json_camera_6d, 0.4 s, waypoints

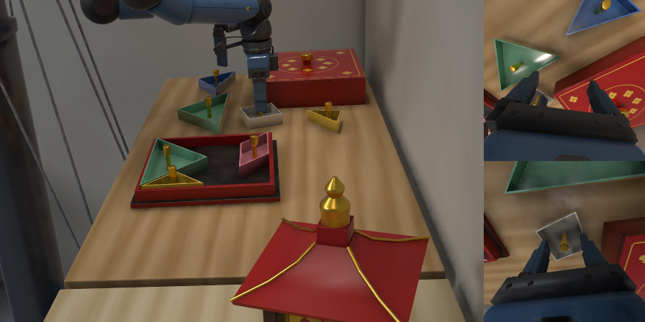R 44 -140 1606, 7 91 40, 0 -40 92, 60. L -12 -265 1714, 6 91 40, 69 -33 64, 94. Base. Camera 573, -7 -91 -40
{"right": {"position": [0.044, -0.140, 1.606], "rotation": [-0.998, 0.061, 0.025, -0.001, -0.403, 0.915], "gripper": 0.060}, "left": {"position": [-0.012, -0.265, 1.714], "rotation": [-0.717, -0.237, 0.656, 0.694, -0.329, 0.640], "gripper": 0.094}, "base": [0.000, 0.000, 0.000]}

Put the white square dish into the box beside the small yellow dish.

{"right": {"position": [0.043, -0.136, 1.607], "rotation": [-0.998, 0.060, 0.018, -0.008, -0.405, 0.914], "gripper": 0.000}, "left": {"position": [-0.012, -0.265, 1.713], "rotation": [-0.717, -0.237, 0.656, 0.694, -0.329, 0.640], "gripper": 0.094}, "base": [0.000, 0.000, 0.000]}
